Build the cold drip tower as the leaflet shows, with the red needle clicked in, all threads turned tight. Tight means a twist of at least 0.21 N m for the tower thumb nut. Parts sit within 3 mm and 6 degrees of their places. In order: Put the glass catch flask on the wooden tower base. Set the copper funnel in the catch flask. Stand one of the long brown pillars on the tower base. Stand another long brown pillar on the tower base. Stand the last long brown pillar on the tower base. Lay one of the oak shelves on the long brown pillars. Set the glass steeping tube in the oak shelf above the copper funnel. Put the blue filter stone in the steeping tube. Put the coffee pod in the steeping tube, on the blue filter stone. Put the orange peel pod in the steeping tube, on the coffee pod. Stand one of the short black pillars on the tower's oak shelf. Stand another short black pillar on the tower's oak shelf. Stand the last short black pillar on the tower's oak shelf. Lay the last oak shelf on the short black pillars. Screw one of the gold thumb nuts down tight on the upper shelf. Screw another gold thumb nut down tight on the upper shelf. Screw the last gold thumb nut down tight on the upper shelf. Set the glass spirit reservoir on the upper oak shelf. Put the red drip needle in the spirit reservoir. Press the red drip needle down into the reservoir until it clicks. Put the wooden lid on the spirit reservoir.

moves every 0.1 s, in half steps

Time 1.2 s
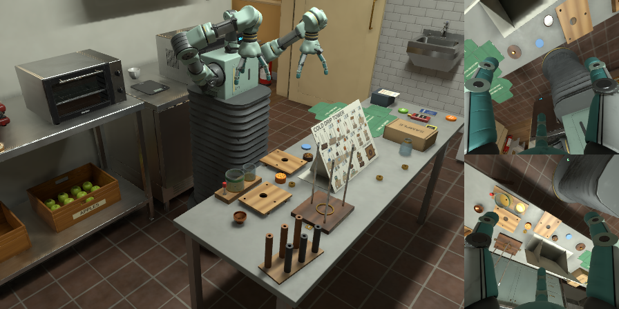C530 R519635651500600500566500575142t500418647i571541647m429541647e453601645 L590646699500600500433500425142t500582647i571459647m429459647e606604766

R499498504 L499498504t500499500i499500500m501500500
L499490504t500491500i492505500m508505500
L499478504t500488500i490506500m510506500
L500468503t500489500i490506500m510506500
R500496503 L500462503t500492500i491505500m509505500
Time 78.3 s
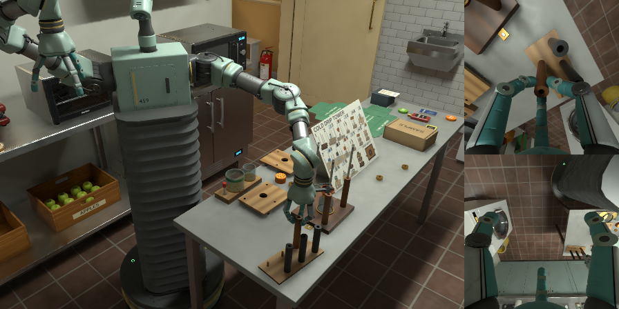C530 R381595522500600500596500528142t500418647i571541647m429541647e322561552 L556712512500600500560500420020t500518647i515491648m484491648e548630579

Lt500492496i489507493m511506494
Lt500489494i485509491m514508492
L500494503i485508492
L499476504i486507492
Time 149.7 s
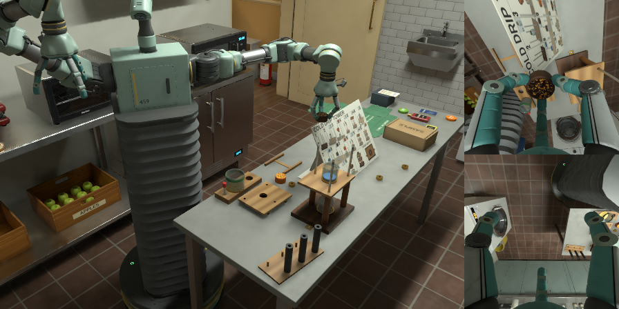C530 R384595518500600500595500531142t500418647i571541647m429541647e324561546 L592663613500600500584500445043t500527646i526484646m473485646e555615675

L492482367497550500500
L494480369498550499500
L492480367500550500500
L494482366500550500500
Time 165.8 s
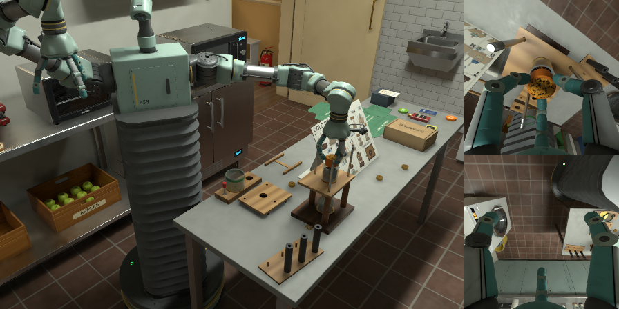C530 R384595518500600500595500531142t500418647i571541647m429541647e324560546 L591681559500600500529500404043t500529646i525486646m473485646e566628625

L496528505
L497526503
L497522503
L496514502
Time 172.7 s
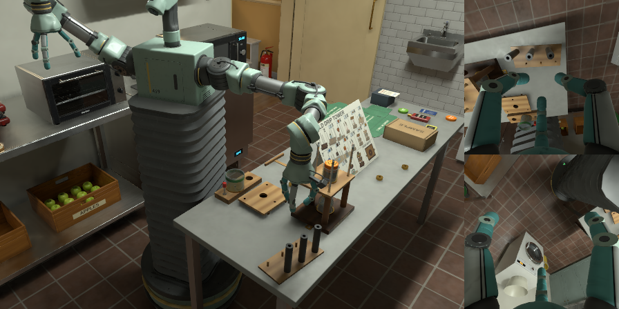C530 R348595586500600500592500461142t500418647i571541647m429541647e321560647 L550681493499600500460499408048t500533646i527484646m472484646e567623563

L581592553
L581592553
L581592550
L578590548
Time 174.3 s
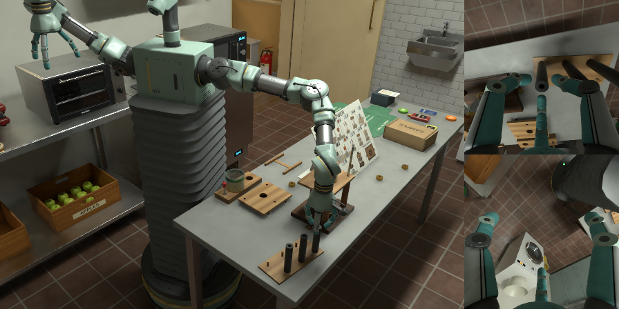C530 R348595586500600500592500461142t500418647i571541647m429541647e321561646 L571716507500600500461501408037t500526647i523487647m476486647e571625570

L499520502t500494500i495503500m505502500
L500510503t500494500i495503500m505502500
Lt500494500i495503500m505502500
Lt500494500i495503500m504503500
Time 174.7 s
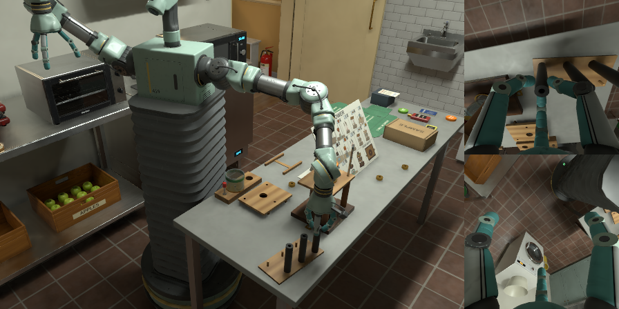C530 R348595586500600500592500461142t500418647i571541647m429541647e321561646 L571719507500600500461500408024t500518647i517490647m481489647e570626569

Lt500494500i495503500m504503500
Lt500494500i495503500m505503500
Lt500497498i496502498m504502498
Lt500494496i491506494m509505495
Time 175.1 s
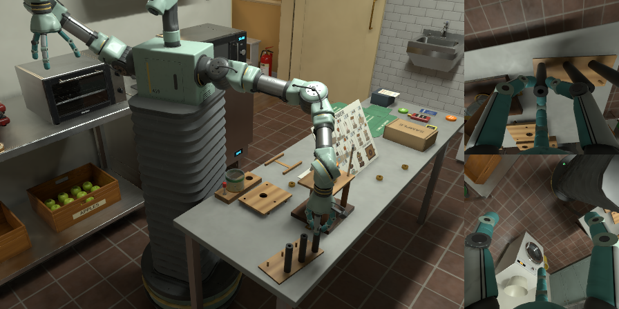C530 R348595586500600500592500461142t500418647i571541647m429541647e321561646 L571718507500600500461500408020t500516647i515491648m483490647e570626569

Lt500490494i486509491m513508492
Lt500489494i485509491m513508492
L497494503i486508492m513507493
L497476503
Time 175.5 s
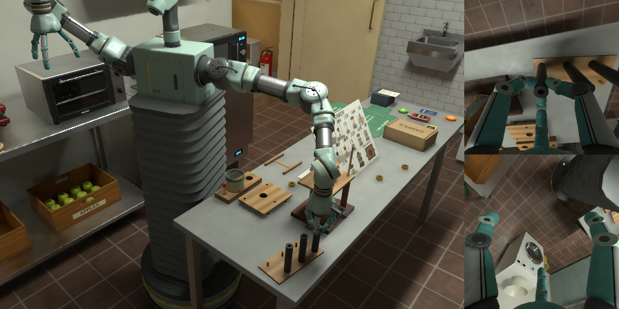C530 R348595586500600500592500461142t500418647i571541647m429541647e321561646 L571719507500600500461500408018t500515646i515492646m484491646e570626569

L499454502t500489495
L500436503
L500434503
L499450504
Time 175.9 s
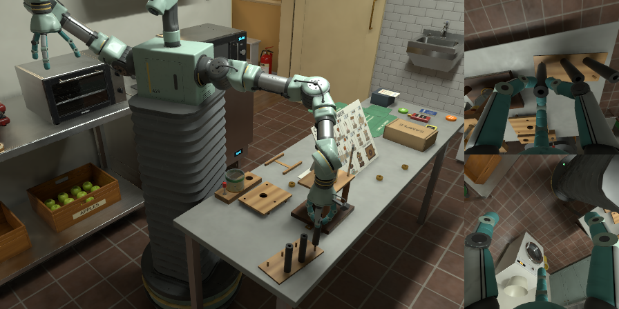C530 R348595586500600500592500461142t500418647i571541647m429541647e321561646 L571709507500600500461500408018t500515646i515492646m484491646e572622571

hold
hold
hold
L499496502
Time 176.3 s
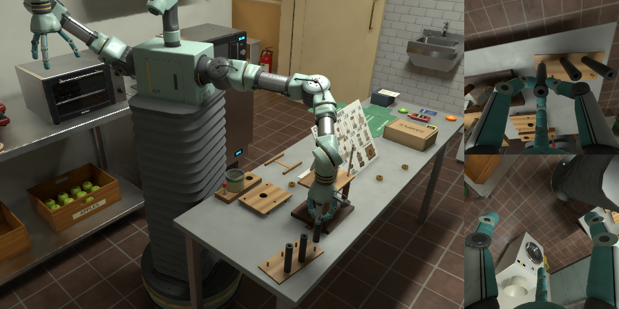C530 R348595586500600500592500461142t500418647i571541647m429541647e321561646 L571707507500600500461500408018t500515646i515492646m484491646e572621572

hold
L499484507
L504462514
L509430523
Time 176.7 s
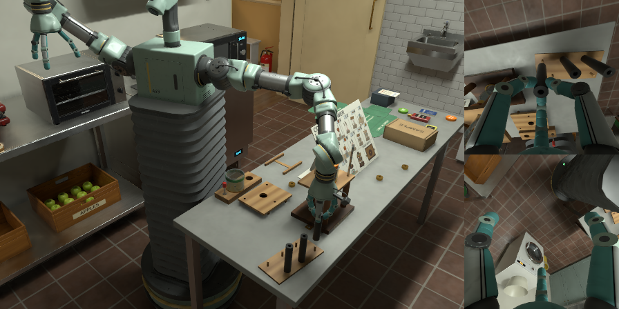C530 R348595586500600500592500461142t500418647i571541647m429541647e321561646 L572704508500600500461501408018t500515646i515492646m484491646e573620573

L514400533
L516380543m512508494
L519370548e520448559
L521366552e518450560
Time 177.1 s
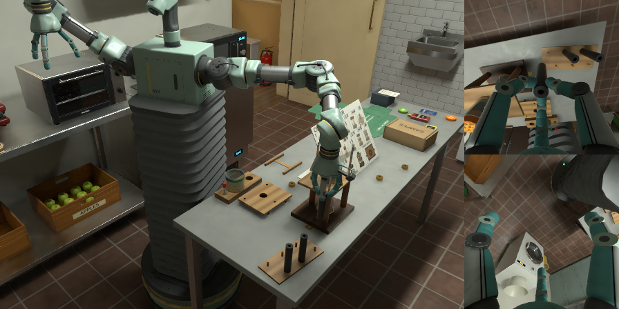C530 R348595586500600500592500461142t500418647i571541647m429541647e321561647 L575685514501600500461500408018t500515646i515492646m484491646e576611582

L521366552e513450559
L523368554e509448555
L523368556501500498500e506448552
L524368558
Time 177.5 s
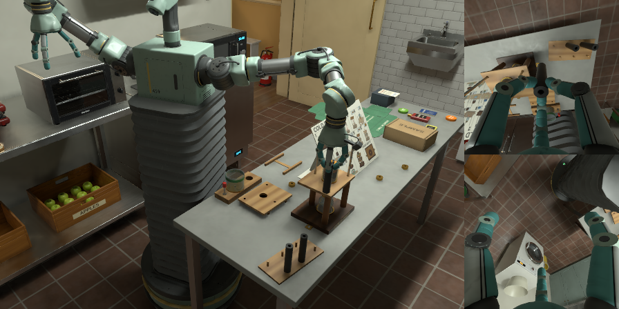C530 R348595586500600500592500461142t500418647i571541647m429541647e321561646 L579663523501600500461500408018t500515646i515492646m484491646e578602592

L524366558
L526372562
L528382569
L528414569
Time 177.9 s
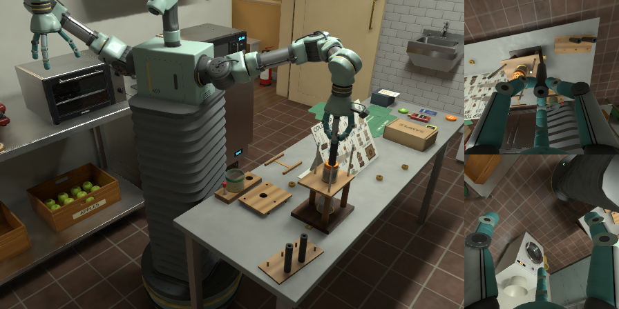C530 R348595586500600500592500461142t500418647i571541647m429541647e321560646 L583643533501600500461501408018t500515646i515492646m484491646e577591602

L523462559
L516498543
L509510523
L504506511
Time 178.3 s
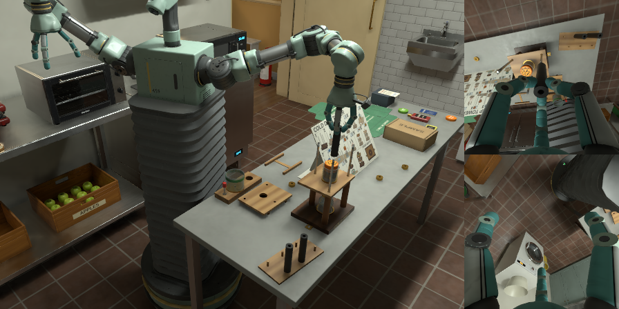C530 R348595586500600500592500461142t500418647i571541647m429541647e321560646 L586641539501600500461501408018t500515646i515492646m484491646e577588609

hold
hold
L499496504
hold
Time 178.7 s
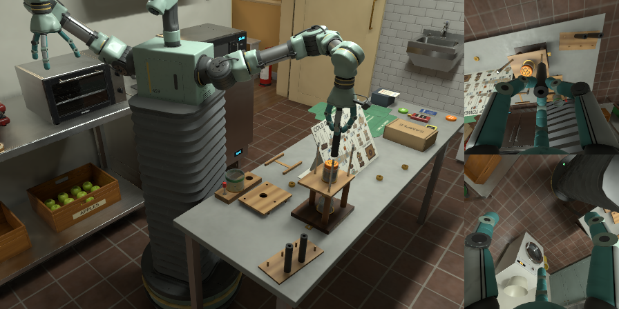C530 R348595586500600500592500461142t500418647i571541647m429541647e321560646 L586642539501600501461501408018t500515646i515492646m484491646e577588609

hold
hold
hold
L499510504e505514494
L499522504i487509492m513507493
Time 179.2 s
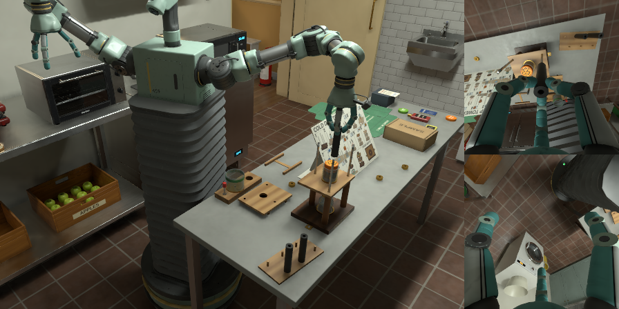C530 R348595586500600500592500461142t500418647i571541647m429541647e321560646 L586642539501600501461501408018t500515646i515492646m484491646e577588609

L499532504
L499534504500500500500
L499534504
L499532504
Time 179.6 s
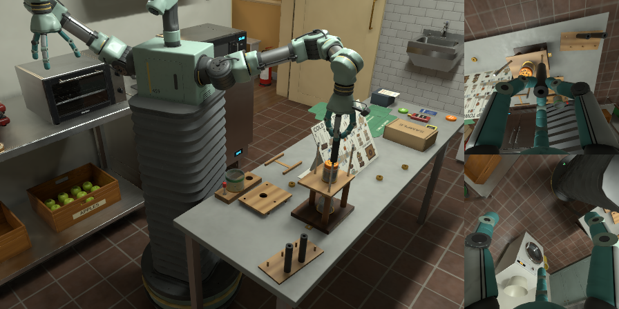C530 R348595586500600500592500461142t500418647i571541647m429541647e321560646 L586648540501600501461501408018t500515646i515492646m484491646e578592609

L497522503
hold
hold
L500498503
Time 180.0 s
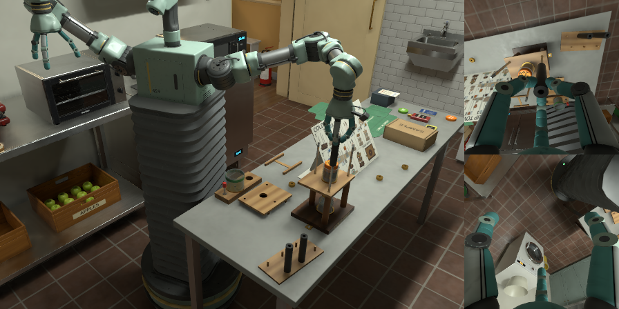C530 R348595586500600500592500461142t500418647i571541647m429541647e321560646 L586651540501600501461501408018t500515646i515492646m484491646e578593610

hold
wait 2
L499520504
L499548504
L497582503
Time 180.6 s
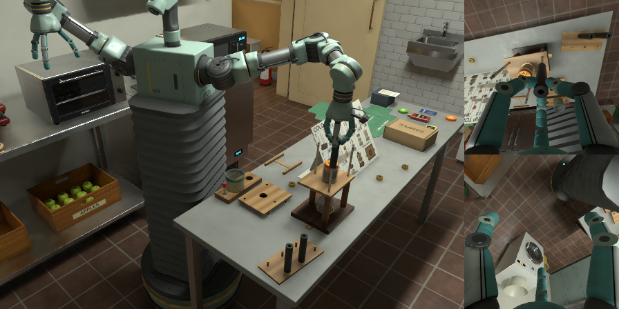C530 R348595586500600500592500461142t500418647i571541647m429541647e321560646 L586655540501600501461501408018t500515646i515492646m484491646e579594610

L499602502e511548496
L499608502e511552491
L497602503
L499578504
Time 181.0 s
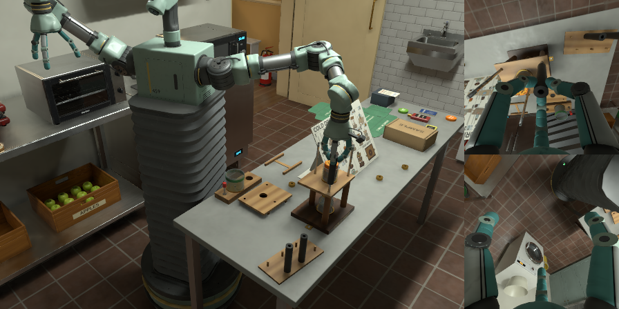C530 R348595586500600500592500461142t500418647i571541647m429541647e321561646 L587672540501600501461501408018t500515646i515492646m484491646e580602609

L499554504
L499528504
Lm512508494
L499502504
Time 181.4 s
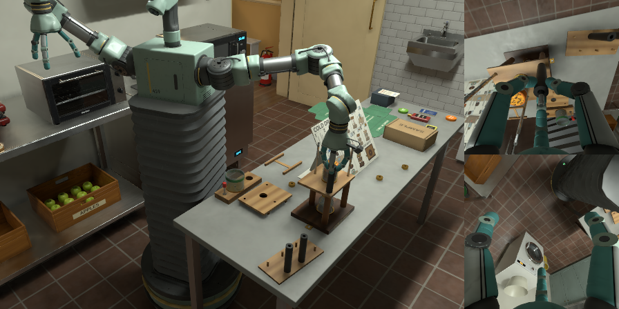C530 R348595586500600500592500461142t500418647i571541647m429541647e321561646 L586680540501600501461501408018t500515646i515492646m484491646e581605608

hold
hold
Lt500492497i489506495m509506496
Lt500497499i496502499m503502499
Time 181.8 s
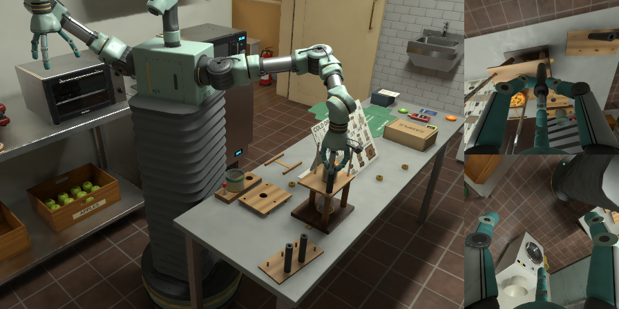C530 R348595586500600500592500461142t500418647i571541647m429541647e321561646 L586680540501600501461501408019t500516647i515492647m484491646e581605608

Lt500501500i501500500m499500500
Lt500502500i502499500m498499500
Lt500503500i503499500m497498500
L499498502t500504500i503498500m497498500
Lt500513500i510494500m490494500
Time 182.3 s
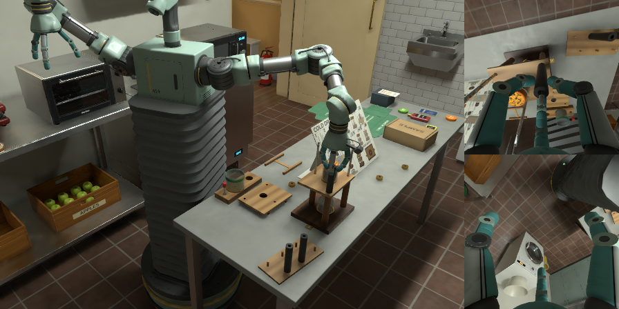C530 R348595586500600500592500461142t500418647i571541647m429541647e321561646 L587680540501600501461501408027t500521647i519490647m480489646e581605608

Lt500515500i512493500m489494500
Lm492495500
hold
Li502498500
hold
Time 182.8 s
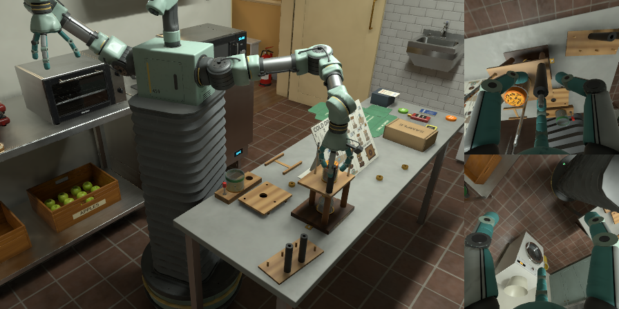C530 R348595586500600500592500461142t500418647i571541647m429541647e321561646 L586680540501600501461501408052t500534647i530483647m471483646e581605608

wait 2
L500492503
L499472504
L499448502
L491418495
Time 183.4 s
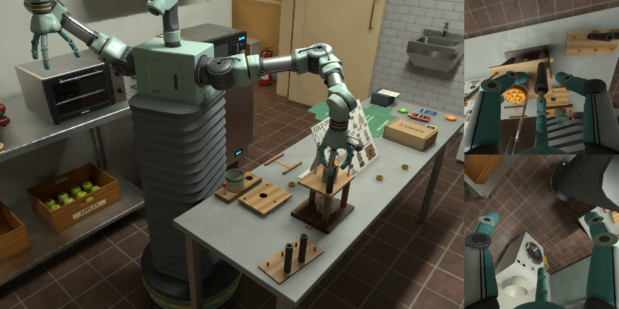C530 R348595586500600500592500461142t500418647i571541647m429541647e321561646 L587677540501600501461501408053t500534647i530483647m471483646e581603608

L484402481e495476485
L465422452
L446460422
L433506403
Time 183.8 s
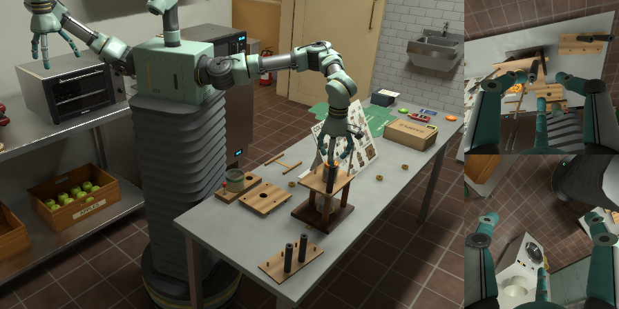C530 R348595586500600500592500461142t500418647i571541647m429541647e321560646 L582664533501600501461501408053t500534647i530483647m471483646e580601603

L431540399
L438568410
L444588421
L448600432499500502500
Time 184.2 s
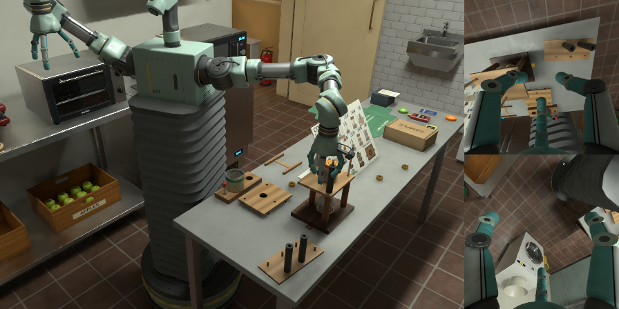C530 R348595585500600500592500461142t500418647i571541647m429541647e321560646 L572674516501600501461502408053t500534647i530483647m471483646e577608586

L452604436
L452606436
L452608436
L455608435
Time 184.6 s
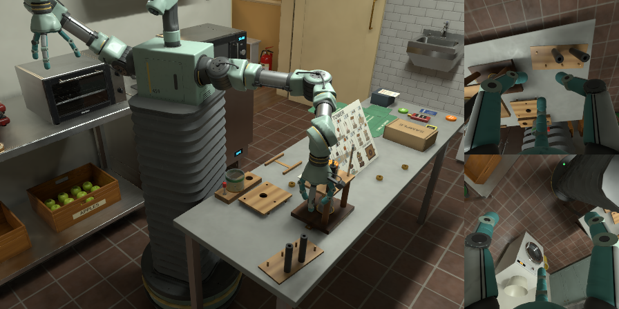C530 R348595586500600500592500461142t500418647i571541647m429541647e321561646 L564692505500600501461501408053t500534647i530483647m471483646e573619573

L458604441
L470592458
L480574475
L491546492
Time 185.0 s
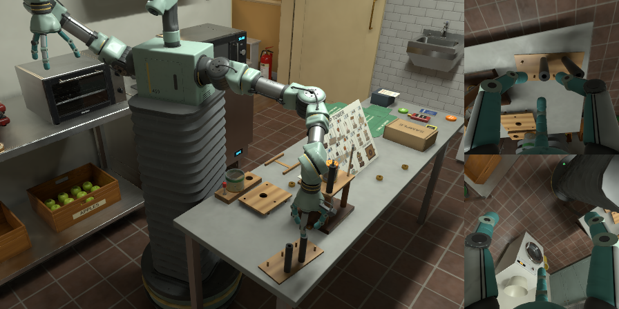C530 R348595586500600500592500461142t500418647i571541647m429541647e321561646 L558709496500600501461501408053t500534647i530483647m471483646e566629563

L496522499497500500500
hold
hold
hold
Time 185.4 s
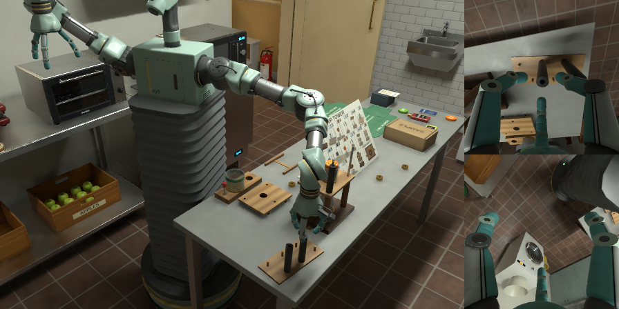C530 R348595586500600500592500461142t500418647i571541647m429541647e321561647 L558712496500600500461500408053t500534647i530483647m471483646e566630562

hold
hold
hold
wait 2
L497504503t500495500i495503500m504502500
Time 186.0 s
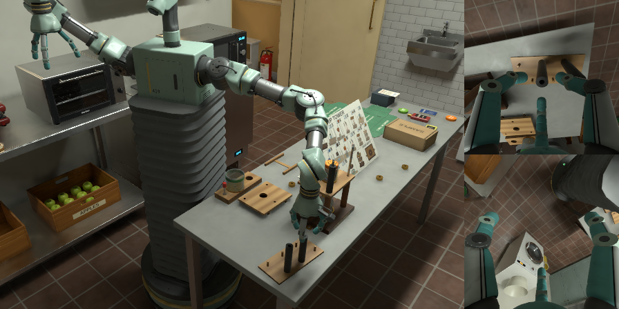C530 R348595586500600500592500461142t500418647i571541647m429541647e321561646 L558712496500600500461500408052t500534647i530483647m471483646e566630562

L497514503
L497524503t500495500i495503500m504502500
L497526503t500495500i495503500m504502500
L497524503t500495500i495503500m504503500
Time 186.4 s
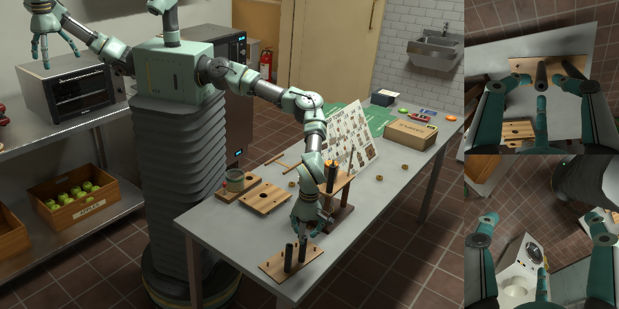C530 R348595586500600500592500461142t500418647i571541647m429541647e321561646 L558716496500600500461500408039t500527647i523486647m476486646e565632562

L499518504t500495500i495503500m504503500
Lt500495500i495503500m504503500
Lt500495500i495503500m504502500
Lt500495500i495503500m504502500
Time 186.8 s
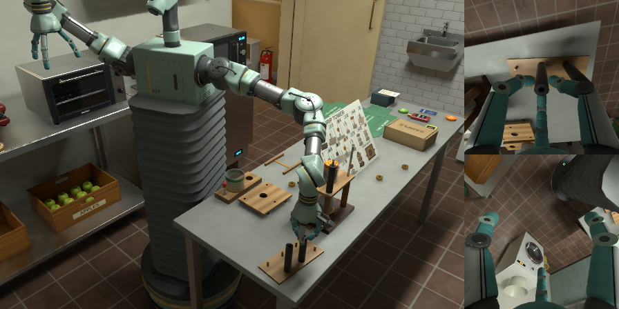C530 R348595586500600500592500461142t500418647i571541647m429541647e321561646 L558718496500600500461500408026t500521647i517490647m480489646e564633561

Lt500495500i495503500m504502500
Lt500495500i495503500m504502500
Lt500499500i499501499m504502500
Lt500498499i497502498m501501499
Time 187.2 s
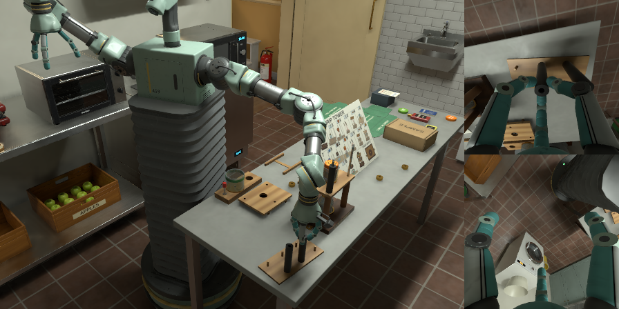C530 R348595586500600500592500461142t500418647i571541647m429541647e321561647 L558718496500600500461500408021t500518647i515491647m483490647e564633561

L499498502t500494497i492505496m506503497
Lt500490496i487508494m510506495
L499494502t500491496i489507494
L500476503i490507495
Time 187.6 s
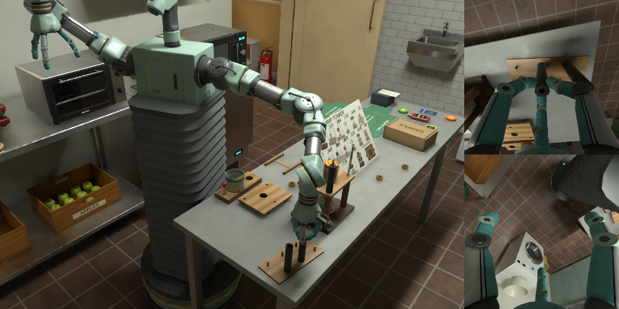C530 R348595586500600500592500461142t500418647i571541647m429541647e321561646 L557718496500600500461500408018t500517647i513492647m484491646e564633561

L499454504m509505496
L500436503
L499432504
L499450504
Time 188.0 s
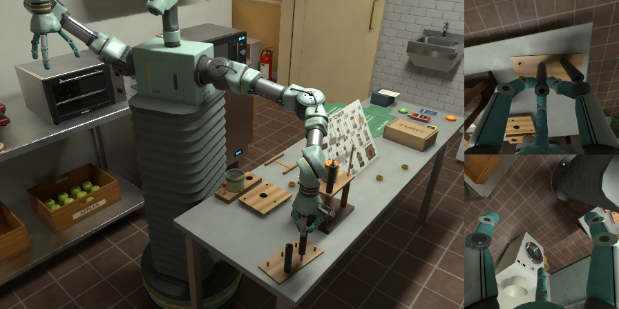C530 R348595586500600500592500461142t500418647i571541647m429541647e321561647 L558709496500600500461500408018t500517647i514491647m484491646e566630563

hold
L499488502
hold
hold
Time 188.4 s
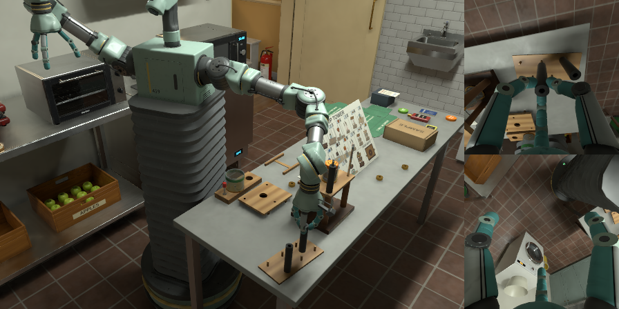C530 R348595586500600500592500461142t500418647i571541647m429541647e321561646 L558707496500600500461500408018t500517647i514491647m484491646e566628563

hold
L507478514
L515454526
L527426539
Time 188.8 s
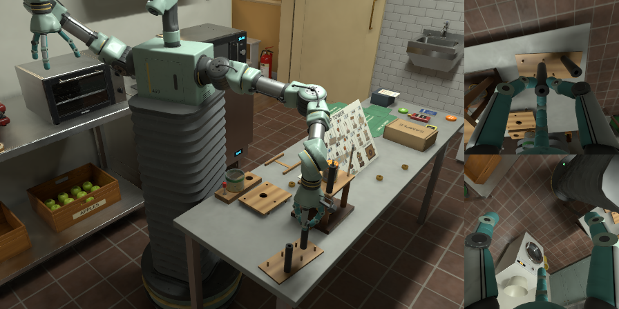C530 R348595586500600500592500461142t500418647i571541647m429541647e321561647 L559703498500600500461500408018t500517647i514491647m484491646e568627565

L535406548
L541392556
L542384559
L543382560e529452562
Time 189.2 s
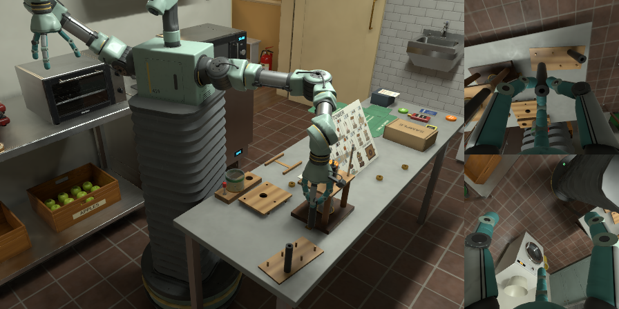C530 R348595586500600500592500461142t500418647i571541647m429541647e321561647 L566686506500600500461500408018t500517647i514491647m484491646e573617574

L543382560t500491496i490508494m510506495
L543382560t500492497i491508495m509505496
L543384560
L543384563
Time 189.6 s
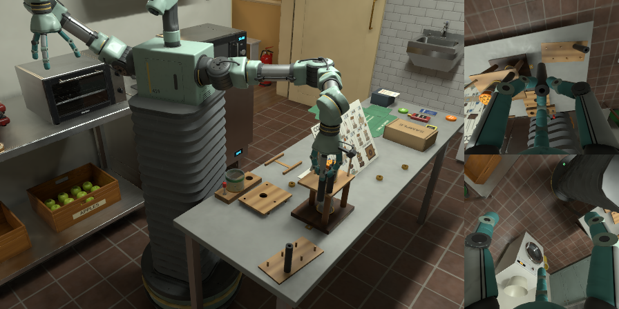C530 R348595586500600500592500461142t500418647i571541647m429541647e321561646 L573666516500600500461500408018t500517647i514492647m484491646e577609586

L543384563t500491496
L548388567e507456553
L551394573m508505496
L559408582
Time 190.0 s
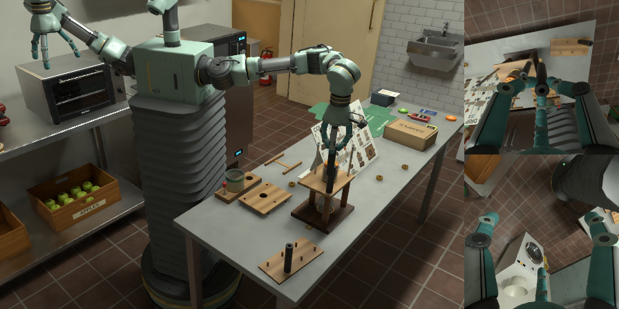C530 R348595586500600500592500461142t500418647i571541647m429541647e321560646 L582648527500600500461500408018t500517647i514492647m484491646e579601596

L565422590
L572440598
L576454605
L579470607e495474580
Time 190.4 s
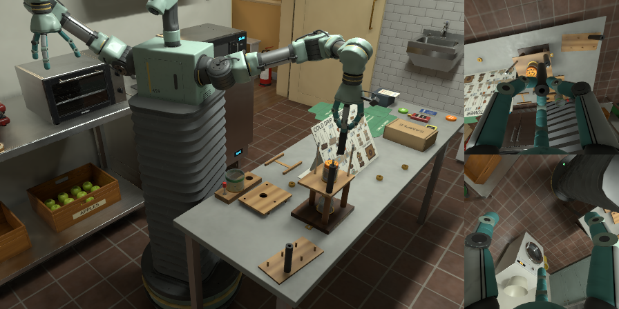C530 R348595586500600500592500461142t500418647i571541647m429541647e321560646 L594639543500600500461500408018t500517647i514492647m484491646e578592609

L581478608e495484577
L581486608
L575490603
L559508582
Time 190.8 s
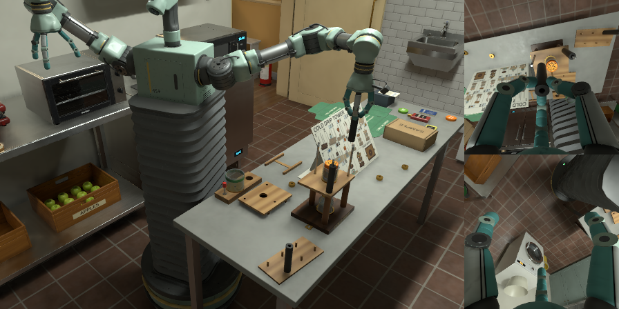C530 R348595586500600500592500461142t500418647i571541647m429541647e321560646 L607637560500600500461500408018t500517647i514492647m484491646e577590622

L540524555
L519526530
L507514514500500500500
L500504506
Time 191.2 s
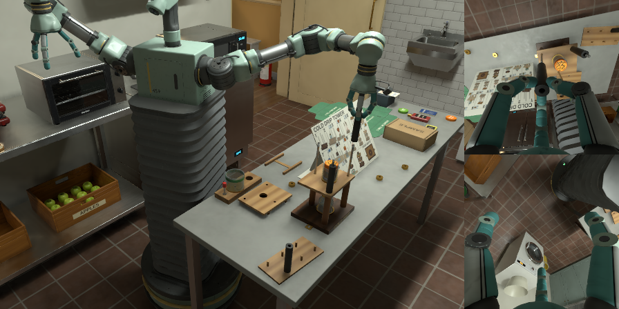C530 R348595586500600500592500461142t500418647i571541647m429541647e321560646 L611641565500600500461500408018t500517647i514492647m484491646e577591626

hold
hold
hold
L499510504
L498522506497500500500
